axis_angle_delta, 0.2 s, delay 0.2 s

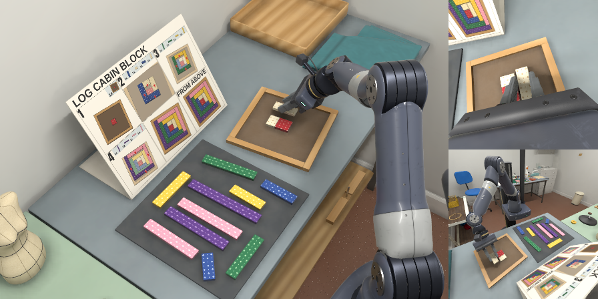R 581 -332 49, 63 14 -77, 23 -97 1, 26. Base. Camera 9 586 1083, 43 -49 -75, -76 -64 -2

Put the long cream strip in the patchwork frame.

position: 0.0 0.1 -0.1; rotation: 0.04 -0.45 -0.89 0.2; gripper: 0.0
base: 0.0 0.0 0.0
